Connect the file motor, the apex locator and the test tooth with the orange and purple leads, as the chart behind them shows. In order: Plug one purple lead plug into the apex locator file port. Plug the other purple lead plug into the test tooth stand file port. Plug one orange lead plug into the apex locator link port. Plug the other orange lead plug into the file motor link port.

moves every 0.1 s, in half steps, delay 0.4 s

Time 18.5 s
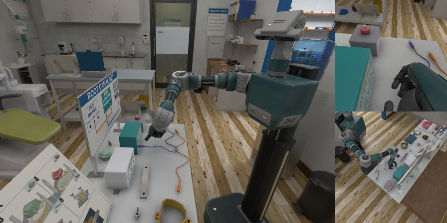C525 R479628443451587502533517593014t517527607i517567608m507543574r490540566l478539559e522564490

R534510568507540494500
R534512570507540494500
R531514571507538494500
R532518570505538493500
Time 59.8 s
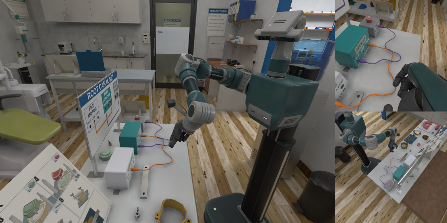C525 R505607400452586486510521597023t517521606i516574608m506543574r490540566l479539559e526538457

hold
hold
hold
hold
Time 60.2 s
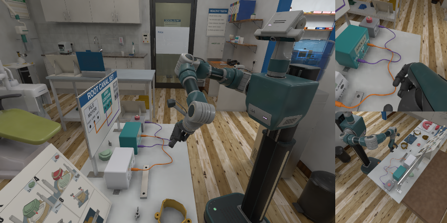C525 R505607400452586486510521597023t517521606i516574608m506543574r490540566l479539559e526538457

done
